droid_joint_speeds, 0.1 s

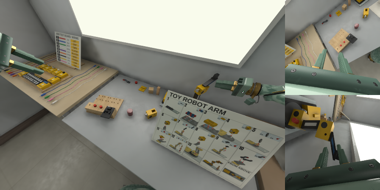R joints 87 65 -96 58 -19 70 121, 628 -408 224, 56 80 -23, -22 41 89, 27. L joints 140 86 -104 108 -103 92 -77, 491 412 387, 51 -29 -81, -84 -35 -41, 36. Torso joints 253. Base. Head 3 46. Camera 183 4 569, 70 3 -72, 5 -100 0

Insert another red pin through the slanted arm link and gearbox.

[0.15, 0.38, 0.03, 0.49, -0.35, -0.18, -0.37, 0.75, -0.38, -0.68, -0.26, 0.08, -0.72, 0.20, 0.55, 0.68, 0.000, 0.000, 0.000, 0.00, 0.00, 0.00]
